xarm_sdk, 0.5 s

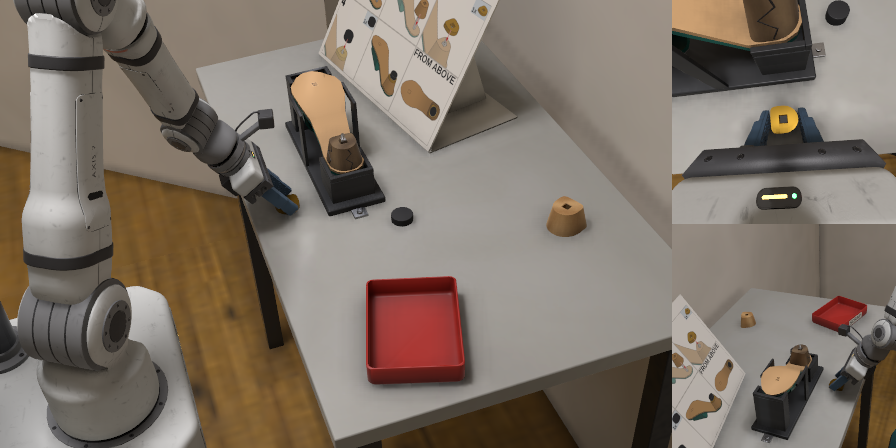R 399 298 18, 57 -3 -82, -5 -100 0, 40. Camera 196 -874 957, 18 74 -65, 95 -30 -9
arm.set_servo_cartesian([399.2, 297.9, 17.9, 180.0, -34.9, -2.7])
arm.set_gripper_position(307)

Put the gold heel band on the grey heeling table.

arm.set_servo_cartesian([399.3, 297.9, 17.7, 180.0, -34.9, -2.6])
arm.set_gripper_position(508)
